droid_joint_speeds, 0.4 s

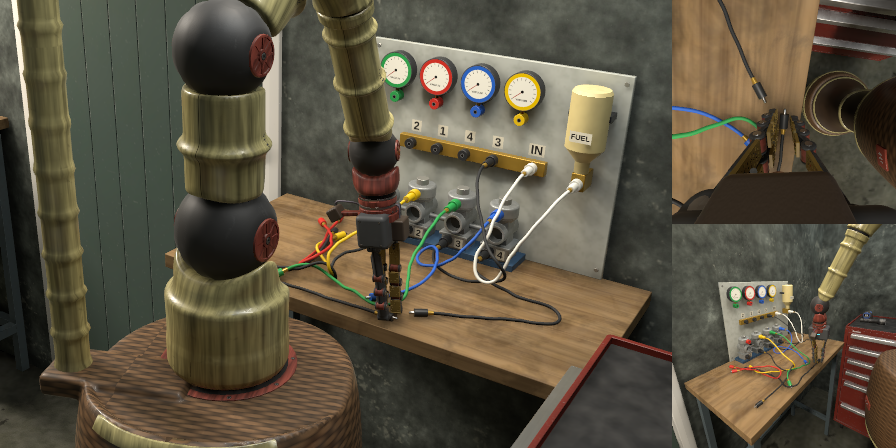R joints 19 0 47 108 -18 26 99, 409 -167 27, -4 -13 -99, -98 21 1, 19. Torso joints 241. Base. Camera -915 -298 746, 91 15 -39, 18 -98 3

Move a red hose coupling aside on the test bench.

[-0.01, -0.01, -0.01, 0.00, 0.01, 0.02, 0.00, 0.80, 0.000, 0.000, 0.000, 0.000]
